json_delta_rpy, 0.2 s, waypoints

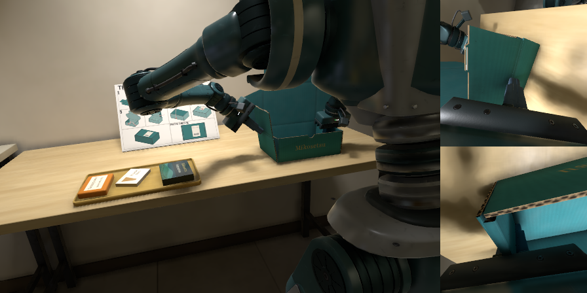R 501 -175 22, 30 3 -95, -2 100 2, 9. L 494 89 103, 3 -74 -68, -3 68 -74, 0. Base. Camera -395 394 380, 93 -17 -33, -21 -97 -8

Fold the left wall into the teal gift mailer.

{"right": {"position": {"x": -0.6, "y": 0.0, "z": -14.0}, "rotation": {"roll": -0.3, "pitch": -0.4, "yaw": 0.0}, "grip": 0.00}, "left": {"position": {"x": 1.6, "y": -18.3, "z": 6.0}, "rotation": {"roll": 2.3, "pitch": 0.2, "yaw": -0.5}}, "base": {"forward": 0.0, "left": 0.1, "turn_left": 0.0}}
